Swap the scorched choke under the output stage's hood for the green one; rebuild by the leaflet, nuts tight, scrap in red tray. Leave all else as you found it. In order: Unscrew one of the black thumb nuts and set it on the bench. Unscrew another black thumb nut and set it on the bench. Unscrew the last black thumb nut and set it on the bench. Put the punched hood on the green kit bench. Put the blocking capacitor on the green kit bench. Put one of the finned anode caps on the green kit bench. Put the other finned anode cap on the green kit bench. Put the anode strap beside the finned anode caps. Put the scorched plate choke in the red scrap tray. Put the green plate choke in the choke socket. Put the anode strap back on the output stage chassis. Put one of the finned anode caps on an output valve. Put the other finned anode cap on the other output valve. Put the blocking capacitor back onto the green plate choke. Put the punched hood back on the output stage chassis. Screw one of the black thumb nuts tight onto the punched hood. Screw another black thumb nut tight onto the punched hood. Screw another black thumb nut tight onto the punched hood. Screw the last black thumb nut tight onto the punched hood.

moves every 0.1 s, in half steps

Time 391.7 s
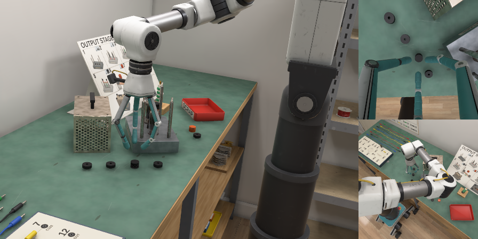C521 R478616515499600500580501561035t500476700i521512700m479512699e533528582

R502374499502526499500
R501374502502528499500t500501500i499499500
R507380515500536500500m501499500
R513390536499546498500
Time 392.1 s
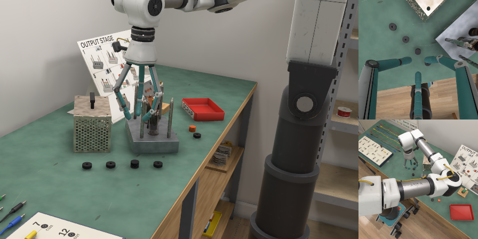C521 R478596516499600500589501545034t500477700i520511700m479512699e532520586

R521416568499558498500
R528444595500566497500
R532472613502570499500
R534486619502570499500
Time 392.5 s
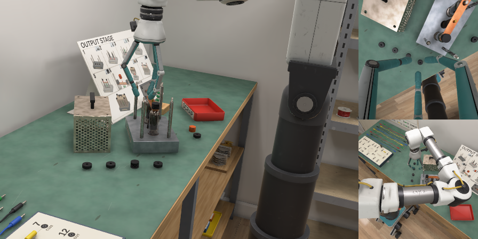C521 R483587532500600500600500509033t500477700i520511700m480511699e543514595

R533494617500568500500
R531500609500562500500
R524510584500548500500
R515520554502532499500
